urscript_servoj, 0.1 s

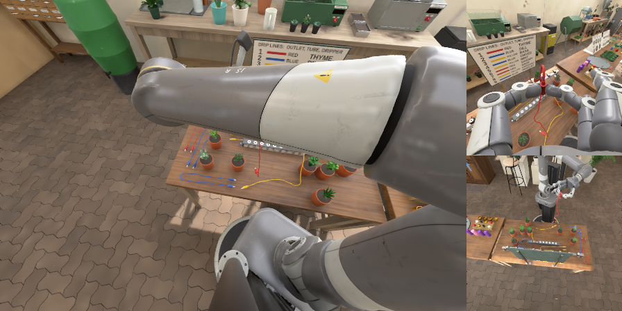R joints 18 10 109 113 156 -130 71, 345 316 583, 88 -31 -36, -32 -95 5, 6, tips 0 -17 159, 30 95 176, 0 12 161, -30 95 176. Torso joints 746. Base. Head 35 61. Camera -7 194 857, 40 28 -87, 57 -82 0
servoj([0.3201, 0.1753, 1.9011, 1.9638, 2.7204, -2.2750, 1.2452])
rq_move(245)
set_thumb([0.000, -0.017, 0.159])
set_index([0.030, 0.095, 0.176])
set_middle([0.000, 0.012, 0.161])
set_ring([-0.030, 0.095, 0.176])
set_torso([0.746])
set_base([0.000, 0.000, 0.0000])
set_head([0.6124, 1.0614])

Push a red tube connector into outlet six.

servoj([0.3217, 0.1502, 1.8961, 1.9349, 2.7394, -2.2900, 1.2359])
rq_move(255)
set_thumb([0.000, -0.001, 0.149])
set_middle([0.000, -0.013, 0.144])
set_base([0.000, 0.000, 0.0003])
